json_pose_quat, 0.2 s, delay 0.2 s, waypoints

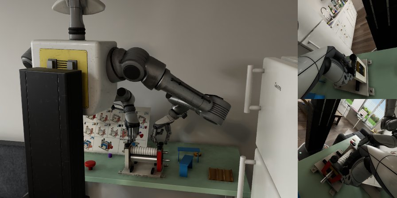R 460 -224 150, -1 0 -100, -47 88 1, 30, tips 15 27 135, 26 74 135, 7 74 135, -11 43 71. L 429 -61 151, 1 -1 -100, 72 69 0, 12, tips 16 -35 134, 26 -68 135, 7 -60 132, -11 -46 60. Base. Camera -945 -721 707, 91 37 -21, 38 -93 1
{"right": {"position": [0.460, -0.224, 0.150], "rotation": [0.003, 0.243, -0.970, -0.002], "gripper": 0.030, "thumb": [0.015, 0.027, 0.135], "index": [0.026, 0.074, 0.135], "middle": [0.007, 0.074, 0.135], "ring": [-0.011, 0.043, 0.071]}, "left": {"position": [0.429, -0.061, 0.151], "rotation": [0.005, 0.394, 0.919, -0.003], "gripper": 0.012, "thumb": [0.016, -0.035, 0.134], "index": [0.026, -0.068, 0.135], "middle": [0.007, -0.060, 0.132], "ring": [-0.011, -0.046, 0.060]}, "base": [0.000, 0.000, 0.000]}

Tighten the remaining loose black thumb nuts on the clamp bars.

{"right": {"position": [0.458, -0.223, 0.152], "rotation": [0.004, 0.243, -0.970, -0.001], "index": [0.027, 0.074, 0.135], "ring": [-0.011, 0.044, 0.070]}, "left": {"position": [0.423, -0.057, 0.151], "rotation": [0.003, 0.390, 0.921, 0.001], "gripper": 0.000, "thumb": [0.021, -0.074, 0.114], "index": [0.022, -0.047, 0.127], "middle": [0.006, -0.049, 0.126], "ring": [-0.011, -0.045, 0.061]}}
